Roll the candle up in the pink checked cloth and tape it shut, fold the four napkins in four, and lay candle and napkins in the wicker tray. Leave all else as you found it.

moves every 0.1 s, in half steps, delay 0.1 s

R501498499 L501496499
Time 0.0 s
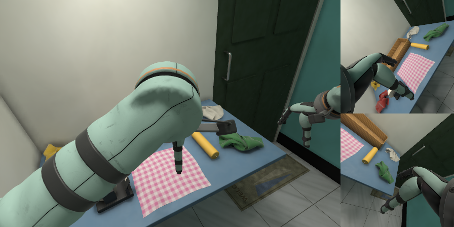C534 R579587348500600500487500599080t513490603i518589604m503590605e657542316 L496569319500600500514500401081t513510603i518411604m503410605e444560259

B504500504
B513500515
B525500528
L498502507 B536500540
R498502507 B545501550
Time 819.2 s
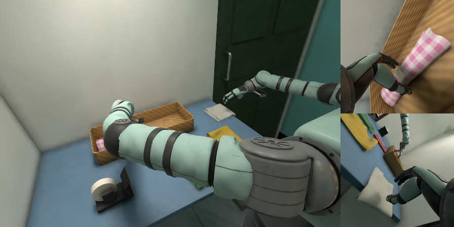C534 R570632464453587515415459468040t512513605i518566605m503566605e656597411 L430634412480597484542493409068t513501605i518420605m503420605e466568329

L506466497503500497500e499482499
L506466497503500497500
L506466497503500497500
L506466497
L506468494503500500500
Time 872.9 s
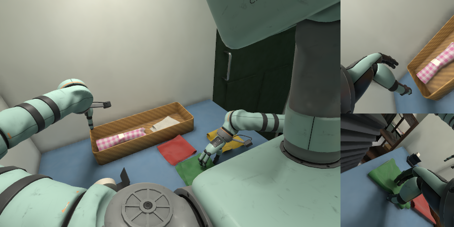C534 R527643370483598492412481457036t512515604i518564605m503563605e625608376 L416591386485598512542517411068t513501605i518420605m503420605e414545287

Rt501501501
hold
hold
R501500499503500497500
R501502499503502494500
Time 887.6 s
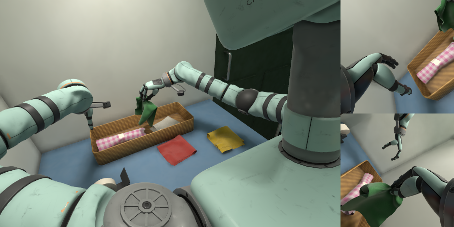C534 R463595423444582510420450466000t513530605i518542605m504543606e564586389 L416591386485598512542517411068t513501605i518420605m503420605e414545287

R502518490500496500500
R503518492500496500500
R503518494500496500500
R504518496500496500500
R506518494500496500500
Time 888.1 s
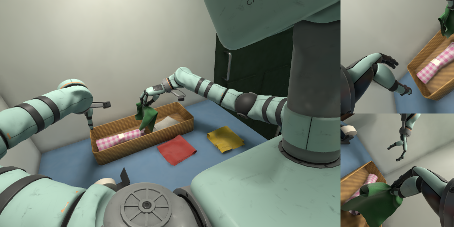C534 R463601422444582507422450463000t513530605i518542605m504543606e563589388 L416591386485598512542517411068t513501605i518420605m503420605e414545287

R506520494
R507520496500498500500
R510518499500496500500
R511518500501496499500
R511518500
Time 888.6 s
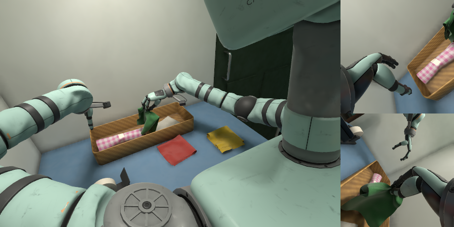C534 R464608421444583505423450460000t513530605i518542605m504543606e563591386 L416591386485598512542517411068t513501605i518420605m503420605e414545287

R511516500501498499500
R513516502501498499500
R511516503503498497500
R513514504501498496500
R514512506501498496500
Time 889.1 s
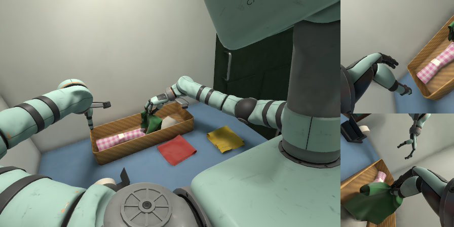C534 R466613422446584506423453458000t513530605i518542605m504543606e563593386 L416591386485598512542517411068t513501605i518420605m503420605e414545287

R517512509503498494500
R518512507503498494500
R518512507503498494500
R515512507503498494500
R515512507504498493500
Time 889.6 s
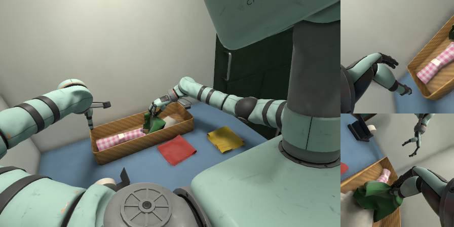C534 R470618425450586507421458455000t513530605i518542605m504543606e563592386 L416591386485598512542517411068t513501605i518420605m503420605e414545287

R515512507504498493500
R517512506504500493500
R517512506504500493500
R515512507504498493500
R515512507504498493500
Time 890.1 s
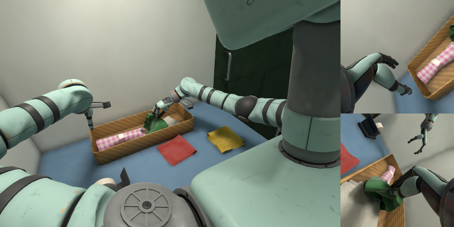C534 R474623428456589510419465453000t513530605i518542605m504543606e564591387 L416591386485598512542517411068t513501605i518420605m503420605e414545287

R515512504504500493500
R515510504506500492500
R515510507506498492500
R517512509506498492500
R517512506506500492500
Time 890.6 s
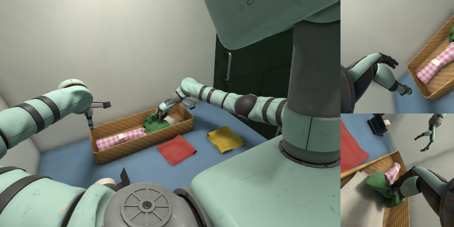C534 R478627431462592513418473450000t513530605i518542605m504543606e563590387 L416591386485598512542517411068t513501605i518420605m503420605e414545287

R517510506506500492500
R517510506506498492500
R517510506506498492500
R517512506504500490500
R517512506504500490500
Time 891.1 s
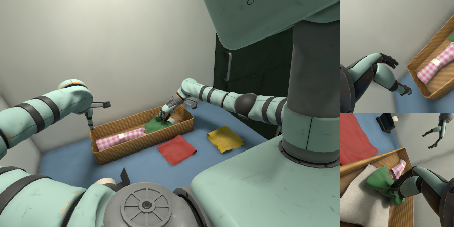C534 R481631433470594518416483448000t513530605i518542605m504543606e563589387 L416591386485598512542517411068t513501605i518420605m503420605e414545287

R515512504506500492500
R515510504506500492500
R515510504506500492500
R514510503506500492500
R511508500504500493500
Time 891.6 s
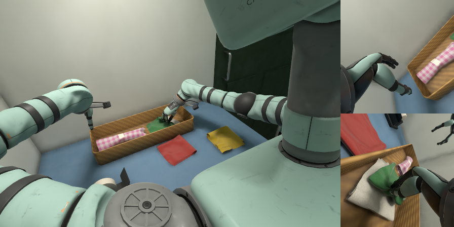C534 R485636436478595522415493447000t513530605i518542605m504543606e562588387 L416591386485598512542517411068t513501605i518420605m503420605e414545287

R510504499504500496500
R507500499
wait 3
R504496496
Rt503526488i498486493m500493496
R506496497t501508496i500502499m500507499
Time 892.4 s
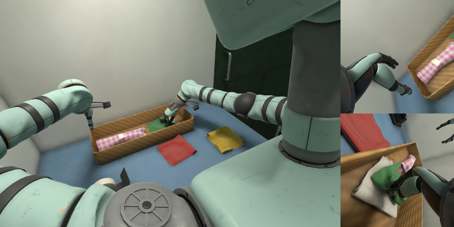C534 R486638437481595525415496447000t513530605i518542605m504543606e562588387 L416591386485598512542517411068t513501605i518420605m503420605e414545287

R507496499t500486499i500519501m500522500
R510496499t500477500i500525501m500526500
R511496500t499474500i499522500m500521500
R511496500t500485500i499515499
R511494500499502501500
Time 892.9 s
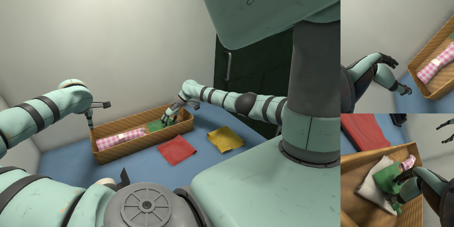C534 R487638437480595525415496447044t513510605i518566606m503568606e563589388 L416591386485598512542517411068t513501605i518420605m503420605e414545287

R511496500t500499500
R510496499i500501500
R508496500
R510496502
R511494500
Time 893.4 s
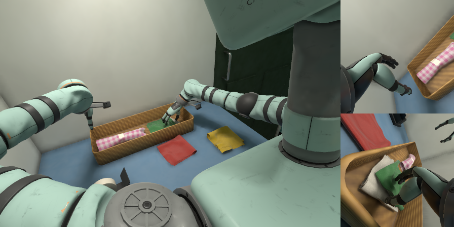C534 R489637438480595524415495448050t513508605i517571605m503570605e565589388 L416591386485598512542517411068t513501605i518420605m503420605e414545287

R511494500
R511496500
R510496499499502501500
R508496500
R508494500
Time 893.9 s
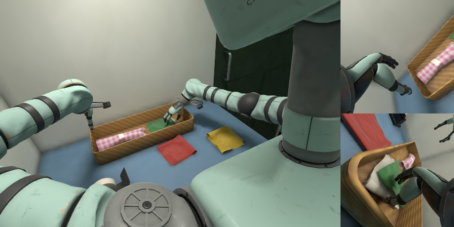C534 R491637439480595524414495449050t513508605i517571605m503570605e566590389 L416591386485598512542517411068t513501605i518420605m503420605e414545287

R507494499
R507496499
hold
hold
hold
R503486494
